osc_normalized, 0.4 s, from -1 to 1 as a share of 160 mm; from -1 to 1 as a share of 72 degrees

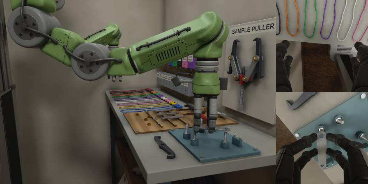R 494 -358 60, 0 1 -100, 54 84 1, 15, tips 19 -15 146, 18 15 146, -18 15 146, -18 -16 146. L 393 355 119, 0 0 -100, 0 -100 0, 126, tips 18 74 147, 18 -74 147, -18 -74 147, -18 74 147. Base. Camera 153 -828 259, 30 94 -18, 95 -31 -1

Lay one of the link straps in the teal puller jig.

[0.002, 0.001, -0.035, 0.000, 0.001, 0.007, 1.00, 0.000, 0.000, 0.000, 0.000, 0.000, 0.000, 0.000, 0.000, 0.000, 0.000, 0.000, 0.000, 0.000, 0.000, 0.000, 0.000, 0.000, 0.000, -1.00, 0.000, 0.000, 0.000, 0.000, 0.000, 0.000, 0.000, 0.000, 0.000, 0.000, 0.000, 0.000, 0.000, 0.000, 0.000]
